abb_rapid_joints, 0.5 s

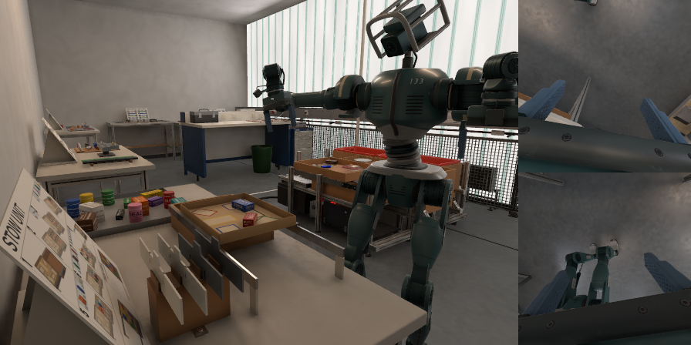R joints 53 83 -33 117 -73 103 -141, 345 -353 1081, 0 23 -97, -6 -97 -23, 110. L joints 83 69 -71 114 -87 102 -135, 399 318 1039, 0 0 -100, 0 100 0, 110. Torso joints 417. Base. Camera 1355 385 1169, -75 -63 -21, -64 77 -1
T_ROB_R: MoveAbsJ [53.4,83.3,-32.8,117.1,-72.8,102.7,-140.7], vmax, fine, tool0;
T_ROB_R: g_MoveTo 110.0;
T_ROB_L: MoveAbsJ [82.6,69.1,-70.8,114.3,-87.3,102.3,-134.9], vmax, fine, tool0;
T_ROB_L: g_MoveTo 110.0;
Set_torso [417.1];
Set_base [0.0,0.0,0.0];

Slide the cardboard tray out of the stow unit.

T_ROB_R: MoveAbsJ [78.9,72.2,-59.5,110.5,-78.9,105.5,-139.3], vmax, fine, tool0;
T_ROB_L: MoveAbsJ [82.5,69.1,-70.8,114.4,-87.4,102.2,-134.8], vmax, fine, tool0;
Set_torso [417.9];
